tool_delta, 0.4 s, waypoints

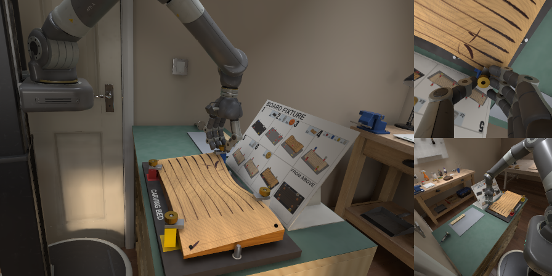R 86 299 843, 0 100 0, -68 0 74, 23, tips 0 -23 175, 30 21 177, 0 23 178, -30 20 177. Base. Camera 407, 3 32 95, 100 -9 0

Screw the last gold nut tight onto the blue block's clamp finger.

R499501499500500600485t500510496i500497499m500494498r500497499 B500500500
